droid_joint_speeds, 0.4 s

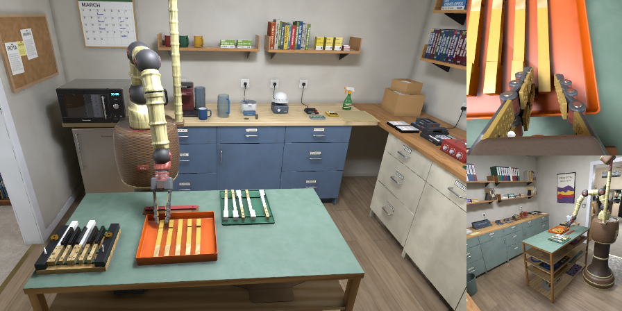R joints -19 18 64 82 32 -20 -15, 616 148 40, 57 0 -82, 0 -100 0, 30. Torso joints 403. Base. Camera 1715 334 853, -90 10 -42, 10 99 2

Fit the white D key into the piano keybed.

[-0.10, -0.27, 0.03, 0.25, -0.10, -0.27, -0.18, 0.78, 0.000, 0.000, 0.000, 0.000]
